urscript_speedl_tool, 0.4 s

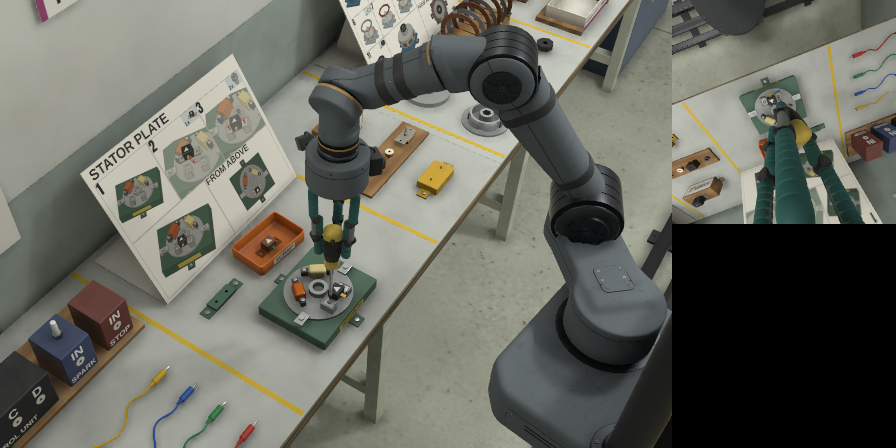R 3 1063 938, -3 100 -7, -18 -7 -98, 37. Base. Camera 1274, 0 73 68, 100 -1 0

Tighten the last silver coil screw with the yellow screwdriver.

speedl(in_tool([-0.004, -0.005, 0.001, -0.02, 0.15, -2.04]), a=5)
rq_move(211)
set_base([0.000, 0.000, 0.000])
